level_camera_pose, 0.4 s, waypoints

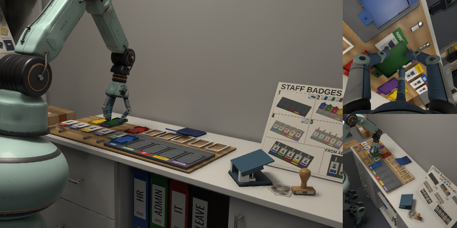R -226 396 1577, -15 97 -19, -98 -12 15, 44, tips 0 -32 146, 20 12 144, -28 22 147. Base. Camera 477, 0 23 97, 100 -2 0
R443599644485597481402488515044t500500500i500500500m500500500 B500500500

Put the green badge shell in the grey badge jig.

R463599615486597481402489517030t500509498m509489497
